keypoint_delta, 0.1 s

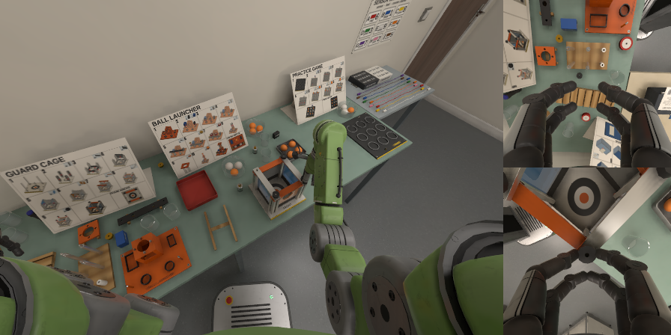R 233 666 419, 0 100 0, 30 0 95, 20, tips 18 -18 147, 18 19 147, -18 6 143, -18 -6 143. L -627 554 86, 1 100 0, 52 0 -86, 30, tips 18 23 146, 18 -23 147, -18 -23 147, -18 23 146. Base. Camera 838, 0 81 58, 100 0 0

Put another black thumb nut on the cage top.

R496500493495501520505501480t500513495i499481493m500495498r500505498 L500500500503500496498500504t500500500i500500500m500501500r500500500 B500500500
